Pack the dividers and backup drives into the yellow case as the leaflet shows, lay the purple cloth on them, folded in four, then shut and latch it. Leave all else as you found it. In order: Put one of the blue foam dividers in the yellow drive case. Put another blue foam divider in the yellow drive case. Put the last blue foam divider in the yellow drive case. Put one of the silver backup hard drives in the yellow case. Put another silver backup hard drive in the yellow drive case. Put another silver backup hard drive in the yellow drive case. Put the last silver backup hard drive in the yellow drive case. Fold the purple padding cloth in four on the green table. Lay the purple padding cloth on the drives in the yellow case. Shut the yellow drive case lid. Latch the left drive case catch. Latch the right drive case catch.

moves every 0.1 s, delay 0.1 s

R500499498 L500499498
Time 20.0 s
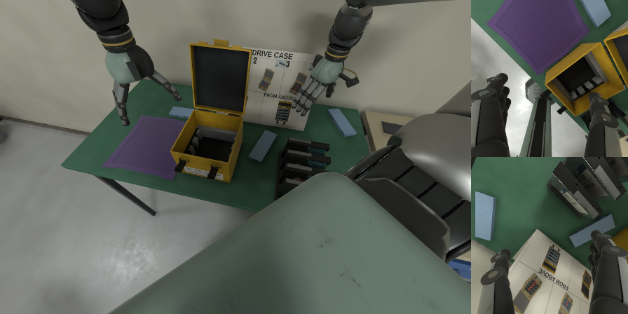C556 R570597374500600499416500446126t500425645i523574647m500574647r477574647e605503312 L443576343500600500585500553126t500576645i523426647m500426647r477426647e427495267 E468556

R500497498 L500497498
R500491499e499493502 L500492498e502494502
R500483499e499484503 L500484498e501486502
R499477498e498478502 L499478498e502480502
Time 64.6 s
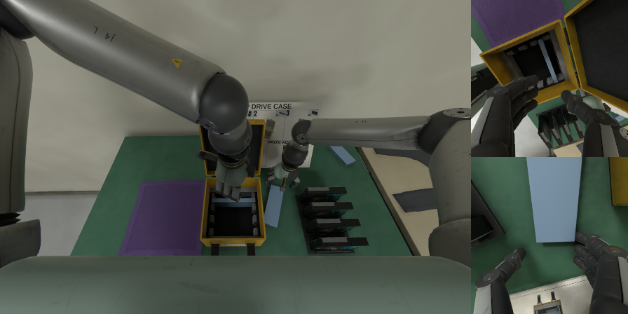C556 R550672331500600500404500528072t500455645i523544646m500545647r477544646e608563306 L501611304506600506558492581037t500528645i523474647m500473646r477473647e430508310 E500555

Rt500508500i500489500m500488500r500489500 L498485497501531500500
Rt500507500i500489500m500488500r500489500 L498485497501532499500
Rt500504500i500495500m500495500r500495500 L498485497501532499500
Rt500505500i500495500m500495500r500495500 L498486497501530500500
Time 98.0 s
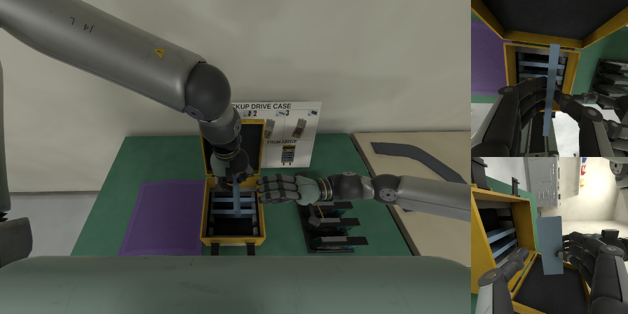C556 R524615298402518490482402496067t500457645i523542647m500541647r477541647e642558260 L500613306511599502599489508008t500514644i523489646m500489646r477488646e426508310 E500555

R514493535502486490500e488486536 L498504491500479502500
R514493533503486490500e486486538 L498505489500474502500
R513493531503487490500 L498505488500470502500
R513492532503487490500 L498506486499467503500
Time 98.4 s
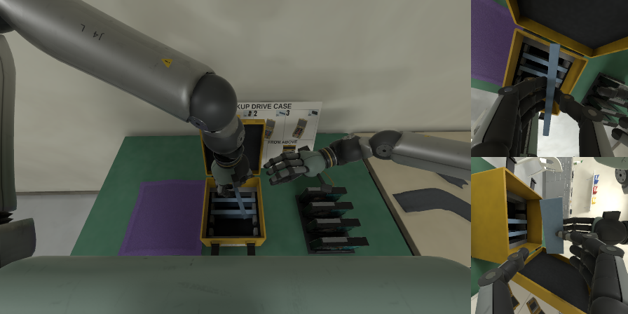C556 R531614312410533471470405487067t500457645i523542647m500541647r477541647e637552275 L500615302507600504591492541008t500514644i523489646m500489646r477488646e431509310 E500555

R511494528502487490500 L498507486499466503500
R510494526502488491500 L498507487500465503500e519504503
R507496520502491493500 L498507487500465503500e518503502
R504497512502495496500 L498506487499466503500e515506503
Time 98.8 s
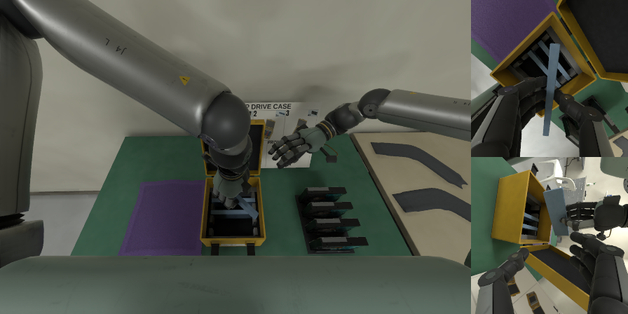C556 R537612325421545457461411478067t500457645i523542647m500541647r477541647e627543290 L499619297499600505559496581008t500514644i523489646m500489646r477488646e439510312 E500555

R502498504501498498500 L499506487499468503500e513507504
R500499500500499499500 L499506488499470503500
L498507489500474502500
L497510489500480501500
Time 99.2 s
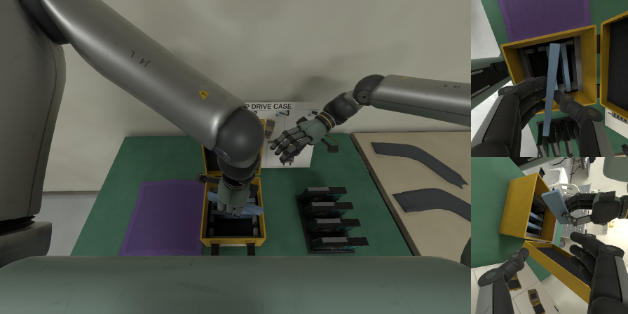C556 R538612327424547455459412476067t500457645i523542647m500541647r477541647e624541292 L499621292493600502516499599008t500514644i523489646m500489646r477488646e444514314 E500555

L495521486500488501500
L494531483500495501500
R499499498 L495534486500498500500
L497531492
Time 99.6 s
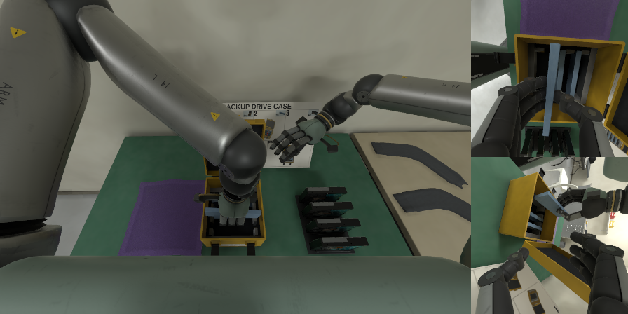C556 R538612327424547455459412476067t500457645i523542647m500541647r477541647e625541292 L497632286491600500500500600008t500514644i523489646m500489646r477488646e450523317 E500555

L498526496
L499519498
L499510499e503506501
hold
